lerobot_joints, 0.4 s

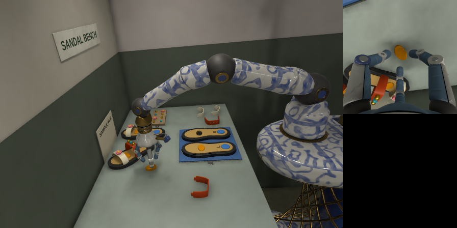R joints -10 66 -25 61 27 58 -61, 665 -18 47, 0 0 -100, 69 72 0, 46, tips 0 -31 147, 27 16 147, -27 15 147. Torso joints 572. Base. Camera 488 747 638, 8 -89 -44, -100 -4 -9
{"j1.pos": -10.4, "j2.pos": 65.7, "j3.pos": -24.8, "j4.pos": 61.0, "j5.pos": 26.5, "j6.pos": 58.3, "j7.pos": -61.2, "grip.pos": 32, "thumb_x.pos": 0.0, "thumb_y.pos": -31.0, "thumb_z.pos": 146.8, "index_x.pos": 27.2, "index_y.pos": 15.8, "index_z.pos": 146.5, "middle_x.pos": -26.5, "middle_y.pos": 15.4, "middle_z.pos": 146.7, "t1.pos": 571.6, "forward.pos": 0.0, "left.pos": 0.0, "turn_left.pos": 0.0}

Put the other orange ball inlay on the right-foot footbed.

{"j1.pos": -9.7, "j2.pos": 68.5, "j3.pos": -23.8, "j4.pos": 59.7, "j5.pos": 26.6, "j6.pos": 56.3, "j7.pos": -62.0, "grip.pos": 30, "thumb_x.pos": 0.0, "thumb_y.pos": -28.0, "thumb_z.pos": 146.8, "index_x.pos": 25.2, "index_y.pos": 14.8, "index_z.pos": 146.5, "middle_x.pos": -24.6, "middle_y.pos": 14.4, "middle_z.pos": 146.7, "t1.pos": 571.6, "forward.pos": 0.1, "left.pos": 0.0, "turn_left.pos": 0.0}
